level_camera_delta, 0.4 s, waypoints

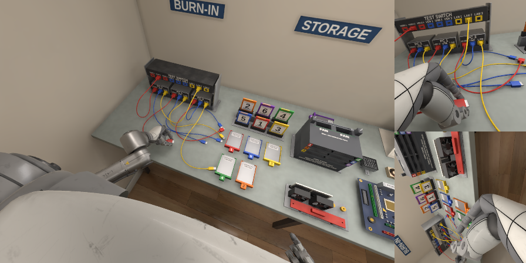R 275 547 10, -43 -32 85, 22 87 44, 9, tips 16 33 135, 16 68 135, 7 47 80, -11 44 71. L -133 700 431, 43 90 1, -4 3 -100, 4, tips 17 -38 133, 17 -67 136, 7 -49 67, -12 -46 60. Base. Head 22 55. Camera 747, 0 82 57, 100 0 0

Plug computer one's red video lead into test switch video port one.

R500500500500500500499t500500499i500500500m500500500r500500500 L551513487499513496496t506466484i508539480m500500500r500500500 B500500500
